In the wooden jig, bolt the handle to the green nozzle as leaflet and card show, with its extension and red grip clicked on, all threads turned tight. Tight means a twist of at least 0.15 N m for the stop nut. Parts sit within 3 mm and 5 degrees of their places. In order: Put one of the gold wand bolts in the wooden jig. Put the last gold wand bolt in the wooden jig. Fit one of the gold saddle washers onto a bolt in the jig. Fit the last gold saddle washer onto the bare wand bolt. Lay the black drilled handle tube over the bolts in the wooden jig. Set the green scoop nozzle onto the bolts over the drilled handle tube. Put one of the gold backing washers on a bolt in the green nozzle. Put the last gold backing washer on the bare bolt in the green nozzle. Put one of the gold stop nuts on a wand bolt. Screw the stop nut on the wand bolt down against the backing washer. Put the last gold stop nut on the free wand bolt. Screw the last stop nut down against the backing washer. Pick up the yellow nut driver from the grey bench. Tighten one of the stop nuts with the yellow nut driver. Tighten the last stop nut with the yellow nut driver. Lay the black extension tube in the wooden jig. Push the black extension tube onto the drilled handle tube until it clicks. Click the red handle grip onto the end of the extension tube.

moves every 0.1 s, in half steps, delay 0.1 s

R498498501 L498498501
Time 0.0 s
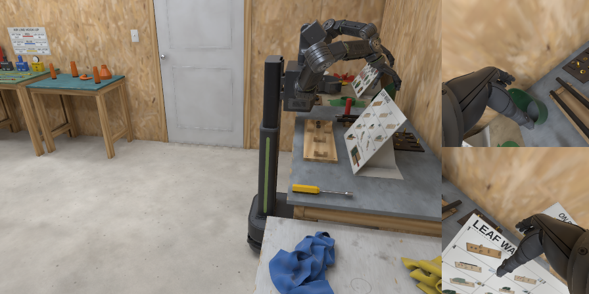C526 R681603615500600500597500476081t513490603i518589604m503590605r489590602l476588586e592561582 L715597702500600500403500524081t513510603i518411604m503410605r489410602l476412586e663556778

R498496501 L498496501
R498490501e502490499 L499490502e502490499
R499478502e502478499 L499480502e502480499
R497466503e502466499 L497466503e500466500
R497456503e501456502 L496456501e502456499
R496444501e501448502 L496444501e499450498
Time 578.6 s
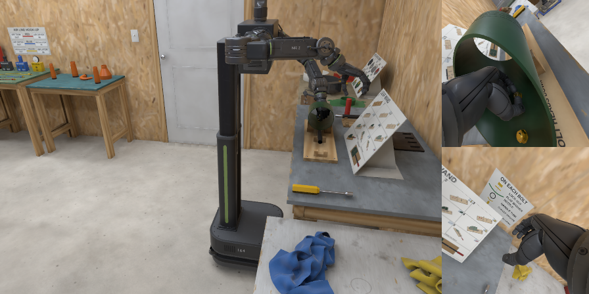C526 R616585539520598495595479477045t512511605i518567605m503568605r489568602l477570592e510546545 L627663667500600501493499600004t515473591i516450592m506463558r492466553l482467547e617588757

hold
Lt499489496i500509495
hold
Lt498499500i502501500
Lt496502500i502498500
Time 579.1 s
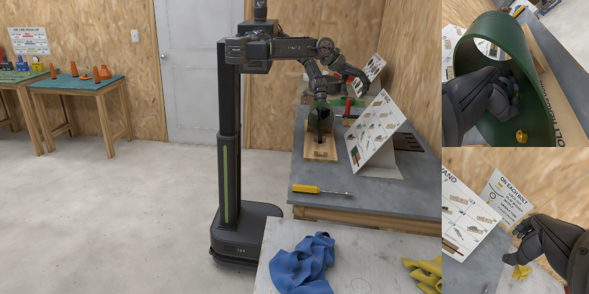C526 R616585539520598495595479477045t512511605i518567605m503568605r489568602l477570592e510546545 L627663667500600501493499600001t509471590i522453591m506463558r492466553l482467547e617588757

Lt496503500i502497500
Lt500503500i500496500
Lt505503500i495496500
Lt509503500i491496500
Lt509502500
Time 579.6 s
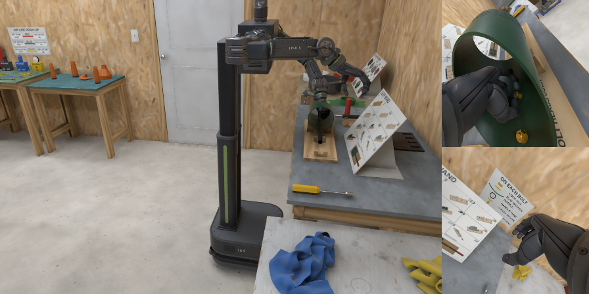C526 R616585539520598495595479477045t512511605i518567605m503568605r489568602l477570592e510546545 L627663667500600501493499600006t508474590i522449591m506463558r492466553l482467547e617588757

Lt506499499i496502499
Lt503495499i500507498
Lt500491498i501511497
Lt498491498i501510497
hold
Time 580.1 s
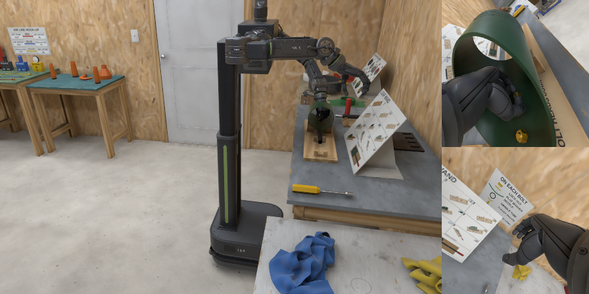C526 R616585539520598495595479477045t512511605i518567605m503568605r489568602l477570592e510546545 L627663667500600501493499600004t517473590i515450591m506463558r492466553l482467547e617588757

Li502508496
Lt498491496i502509495
Lt497491496
Li502509495
Lt497490496
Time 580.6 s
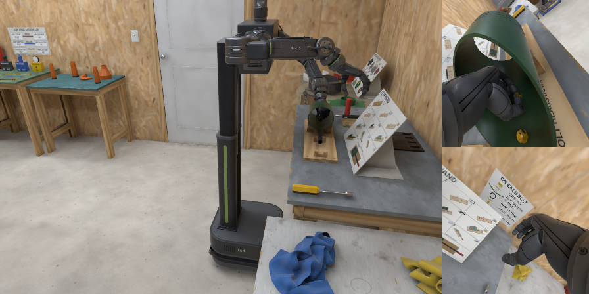C526 R616585539520598495595479477045t512511605i518567605m503568605r489568602l477570592e510546545 L627663667500600501493499600004t515473591i516450592m506463558r492466553l482467547e617588757

Li502510495
Lt499489496
Lt497498499i503503499
Lt496500500i503500499
Lt496502500i504497499
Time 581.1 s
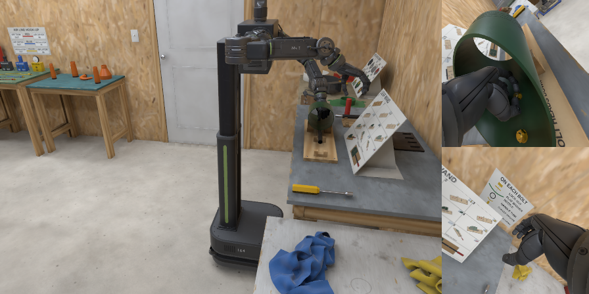C526 R616585539520598495595479477045t512511605i518567605m503568605r489568602l477570592e510546545 L627663667500600501493499600001t509471590i521452592m506463558r492466553l482467547e617588757

Lt498503500i502496500
Lt503503500i497495500
Lt508503500i492496500
Lt510502500i491498500
L498498502t508500500i495501500
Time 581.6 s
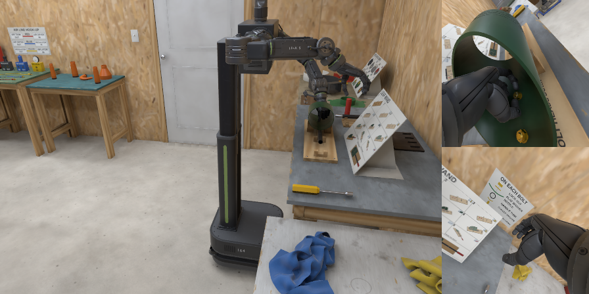C526 R616585539520598495595479477045t512511605i518567605m503568605r489568602l477570592e510546545 L627663667500600501493499600007t510474590i520447591m506463558r492466553l482467547e617588757

Lt504497499i499505499
Lt501492498i501509498
Lt500490497i501510497
Lt498492498
Li501508496
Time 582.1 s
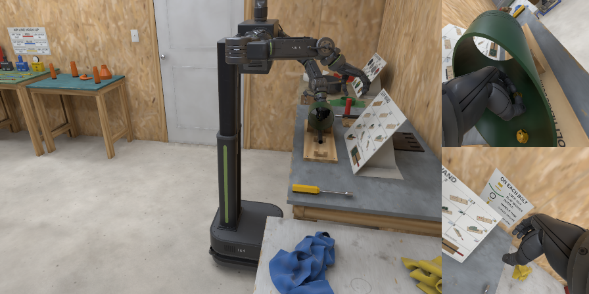C526 R616585539520598495595479477045t512511605i518567605m503568605r489568602l477570592e510546545 L627663667500600501493499600004t517473590i515451591m506463558r492466553l482467547e617588757

Lt497492497i502508496
Lt497492496
Lt497491496i503509495
Lt497491496
Li501509496
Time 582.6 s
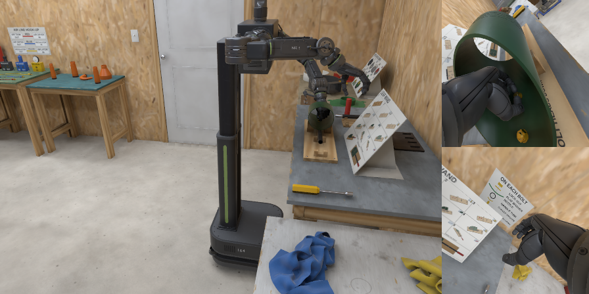C526 R616585539520598495595479477045t512511605i518567605m503568605r489568602l477570592e510546545 L627663667500600501493499600003t514472590i517451592m506463558r492466553l482467547e617587757

Lt498490497
Li499509496
Lt496499500i503501500
Lt495502499i504498499
Li502496500
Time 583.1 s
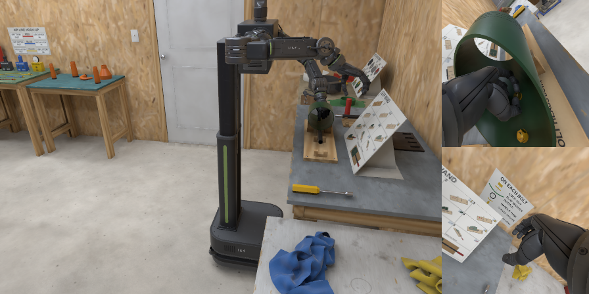C526 R616585539520598495595479477045t512511605i518567605m503568605r489568602l477570592e510546545 L627663667500600501493499600001t510471591i522453591m506463558r492466553l482467547e617587757

Lt500503500i499495500
Lt506503500i495496500
Lt510503500i492497500
Lt509501500i493499500
Lt505498499i496502499
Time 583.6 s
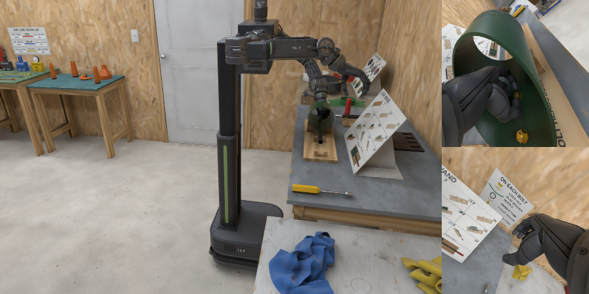C526 R616585539520598495595479477045t512511605i518567605m503568605r489568602l477570592e510546545 L627663667500600501493499600008t512475590i519447591m506463558r492466553l482467547e617588757

Lt501494498i499507498
Lt500491497i501510497
Lt498492498i501509497
hold
Lt498491497i502508497
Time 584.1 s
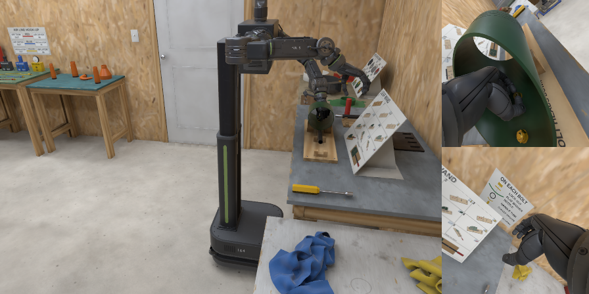C526 R616585539520598495595479477045t512511605i518567605m503568605r489568602l477570592e510546545 L627663667500600501493499600004t516474590i515450591m506463558r492466553l482467547e617588757

Lt498491496i502508496
hold
Lt499490496i502508496
Lt499490496i502508496
Lt499490496
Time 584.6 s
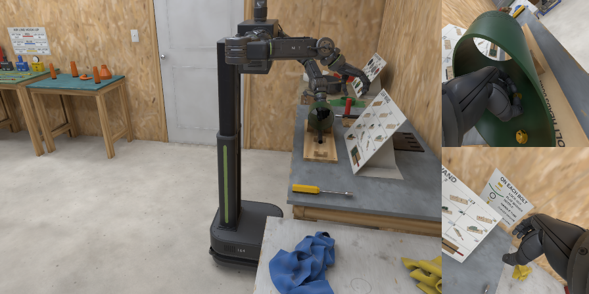C526 R616585539520598495595479477045t512511605i518567605m503568605r489568602l477570592e510546545 L627663667500600501493499600003t513473590i517452591m506463558r492466553l482467547e617588757

Li499508496
Lt497498499i502501500
Lt495501499i503498500
Li504497500
Lt499503500i501496500
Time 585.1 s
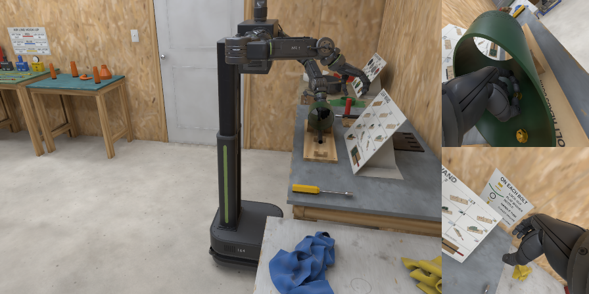C526 R616585539520598495595479477045t512511605i518567605m503568605r489568602l477570592e510546545 L627663667500600501493499600001t509471590i522453591m506463558r492466553l482467547e617588757

Lt504503500i496496500
Lt509503500i492496500
Lt510502500i492498500
Lt506500500i495501500
Lt503496499i499506499
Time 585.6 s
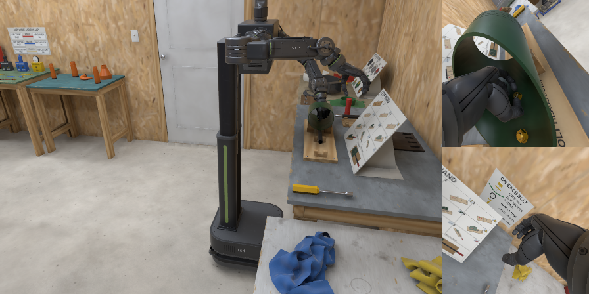C526 R616585539520598495595479477045t512511605i518567605m503568605r489568602l477570592e510546545 L627663667500600501493499600008t514475589i517447591m506463558r492466553l482467547e617588757

Lt500491498i501510498
Lt500490498i502510497
Lt498492498
Lt498491497
Lt498491496
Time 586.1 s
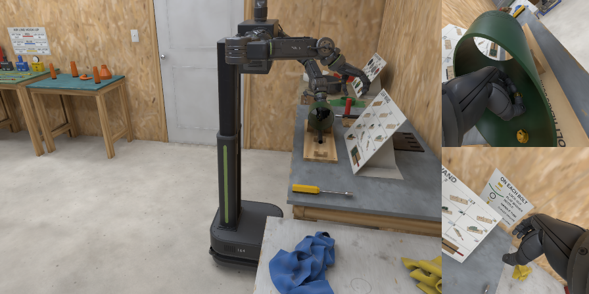C526 R616585539520598495595479477045t512511605i518567605m503568605r489568602l477570592e510546545 L627663667500600501493499600004t516473591i516450592m506463558r492466553l482467547e617587757

Lt498491496i501509495
Lt498490496
Li501509495
Lt499490496
Lt500490496i500509496
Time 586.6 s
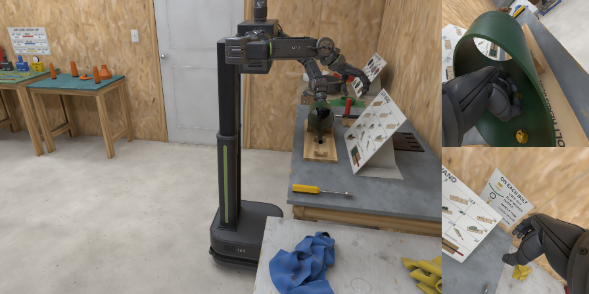C526 R616585539520598495595479477045t512511605i518567605m503568605r489568602l477570592e510546545 L627663667500600501493499600003t512472591i518451592m506463558r492466553l482467547e617588757

Lt501490496i500509496
Lt497500500i504500500
Lt496502499i505497499
Li502496500
Lt502503500i499495500
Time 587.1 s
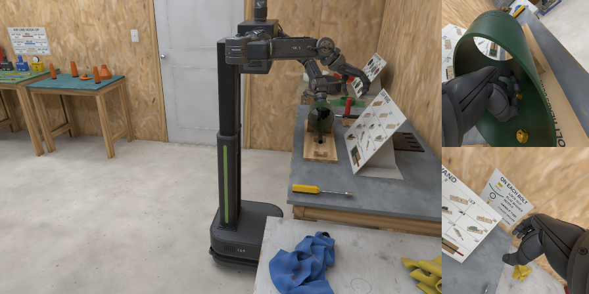C526 R616585539520598495595479477045t512511605i518567605m503568605r489568602l477570592e510546545 L627663667500600501493499600001t508471590i523452591m506463558r492466553l482467547e617588757

Lt507503500i493496500
Lt510503500i491497500
Lt508501500i493500500
Lt504498499i497504499
Lt501493499i501508498
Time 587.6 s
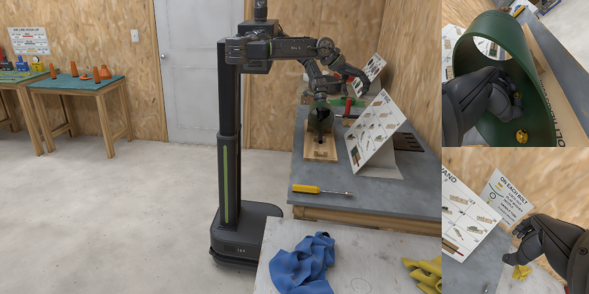C526 R616585539520598495595479477045t512511605i518567605m503568605r489568602l477570592e510546545 L627663667500600501493499600008t516475590i516447591m506463558r492466553l482467547e617588757

Lt500490498i502510497
Lt498492498i501509497
hold
Lt498491496i502509496
Lt498491496
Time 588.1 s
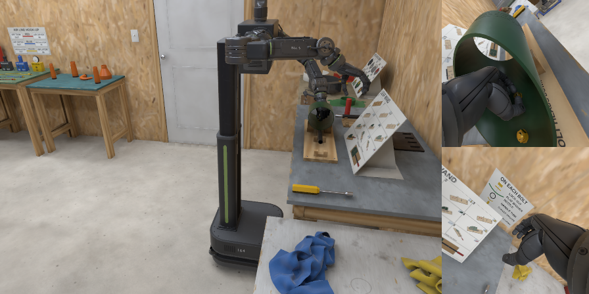C526 R616585539520598495595479477045t512511605i518567605m503568605r489568602l477570592e510546545 L627663667500600501493499600004t516473591i515450592m506463558r492466553l482467547e617588757

Lt498491496
Lt498490496i502509495
Lt498490496
Lt499489496i501509496
Lt500490496i499509496
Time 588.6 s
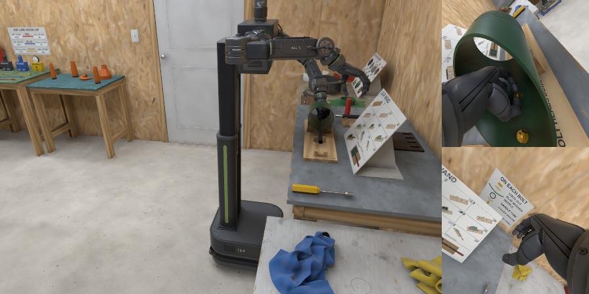C526 R616585539520598495595479477045t512511605i518567605m503568605r489568602l477570592e510546545 L627663667500600501493499600002t511472591i520452592m506463558r492466553l482467547e617588757

Lt498499500i502501500
Lt496502500i502497500
Li502496500
Lt500503500i500495500
L498500502t505503500i495496500
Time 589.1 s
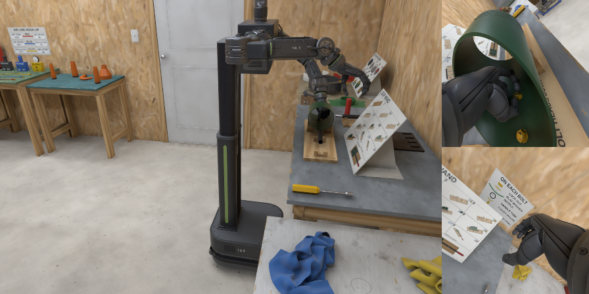C526 R616585539520598495595479477045t512511605i518567605m503568605r489568602l477570592e510546545 L627663667500600501493499600003t507472590i524451591m506463558r492466553l482467547e617588757

Lt509503500i491496500
Lt509502500i492498500
Lt506499499i496502499
Lt502495498i499507498
Lt500491497i501510497
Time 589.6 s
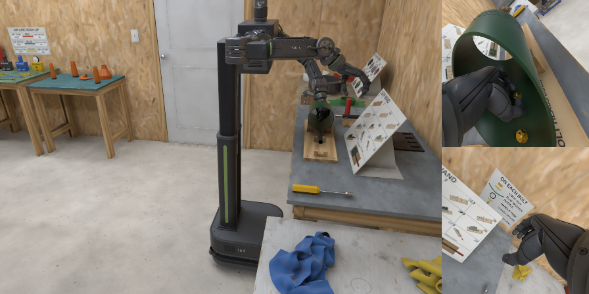C526 R616585539520598495595479477045t512511605i518567605m503568605r489568602l477570592e510546545 L627663667500600501493499600008t516475590i515447591m506463558r492466553l482467547e617588757

Lt498491497i502510497
hold
hold
Lt498491496
Lt497491496
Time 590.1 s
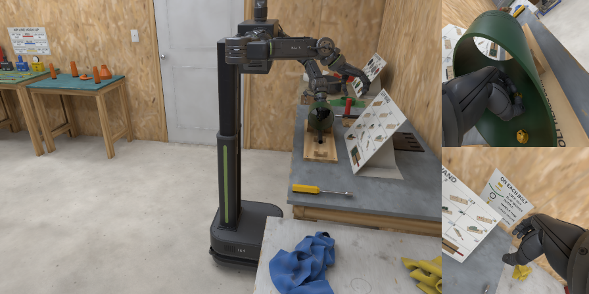C526 R616585539520598495595479477045t512511605i518567605m503568605r489568602l477570592e510546545 L627663667500600501493499600004t516473591i516450592m506463558r492466553l482467547e617588757

Lt497490496i502509495
Lt497490496
Li502510495
Lt499490496
Lt496498500i502501500
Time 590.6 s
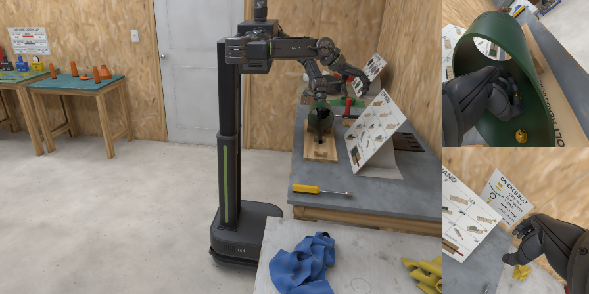C526 R616585539520598495595479477045t512511605i518567605m503568605r489568602l477570592e510546545 L626663667500600501493499600002t512472590i520452592m506463558r492466553l482467547e617588757

Lt495500500i502498500
Lt494502500i503496500
Lt498503500i502495500
Lt503503500i497495500
Lt508503499i492496500
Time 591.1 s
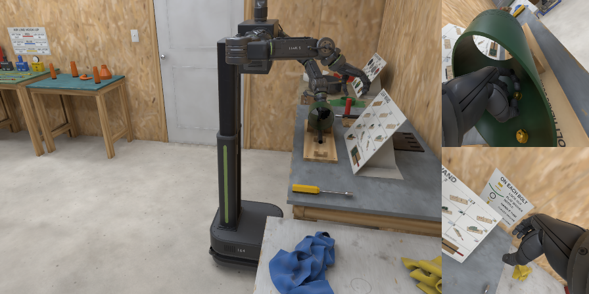C526 R616585539520598495595479477045t512511605i518567605m503568605r489568602l477570592e510546545 L627663667500600501493499600004t506473590i524450591m506463558r492466553l482467547e617588757

Lt510502500i491498500
Lt507500500i494500500
Lt503497499i498505499
Lt501492498i501509498
Lt500490497i502511497
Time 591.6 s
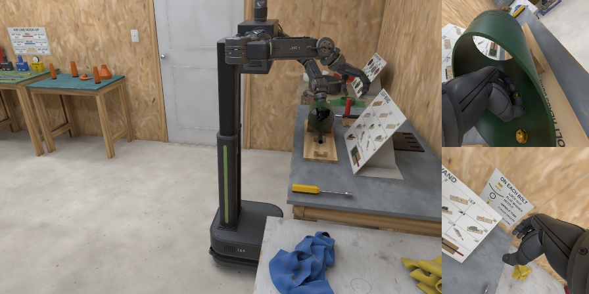C526 R616585539520598495595479477045t512511605i518567605m503568605r489568602l477570592e510546545 L627663667500600501493499600007t517475590i515448591m506463558r492466553l482467547e617588757

Lt498492498
hold
Lt498491496
Lt498491496i502509495
Lt497491496
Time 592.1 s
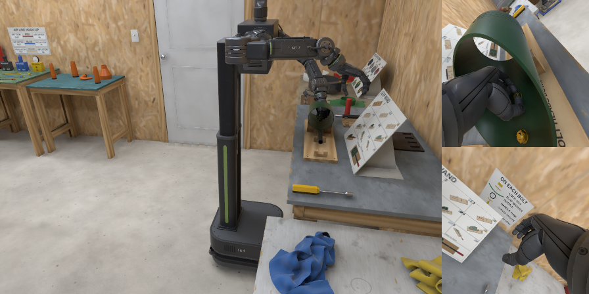C526 R616585539520598495595479477045t512511605i518567605m503568605r489568602l477570592e510546545 L627663667500600501493499600004t516473591i516451592m506463558r492466553l482467547e617588757

Lt497490496i502509495
hold
Lt498490496i500509496
hold
Lt494499499i502501499
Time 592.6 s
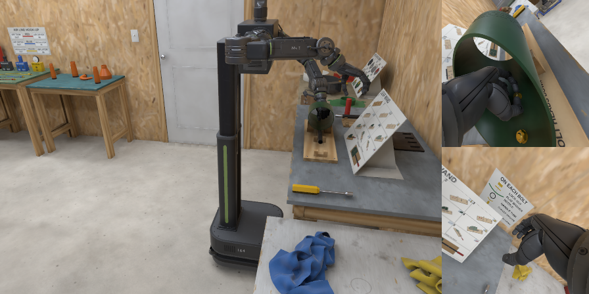C526 R616585539520598495595479477045t512511605i518567605m503568605r489568602l477570592e510546545 L627663667500600501493499600002t513472591i520452592m506463558r492466553l482467547e617588757

Lt494502499i504497499
Li504495500
Lt500503500i500495500
L498498502t506503500i495496500
Lt510503500i491497500
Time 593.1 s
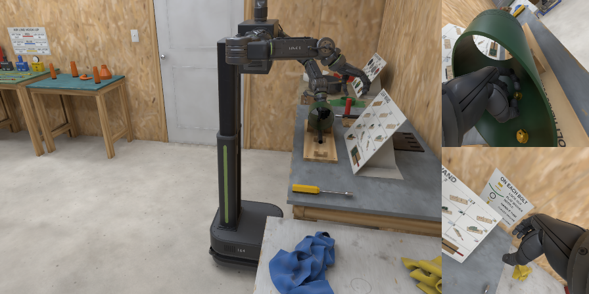C526 R616585539520598495595479477045t512511605i518567605m503568605r489568602l477570592e510546545 L627663667500600501493499600005t507473590i524449591m506463558r492466553l482467547e617588757

Lt509501500i493499500
Lt505498500i496502500
Lt501494498i499507498
Lt500490497i501510497
Lt498492498i502509497
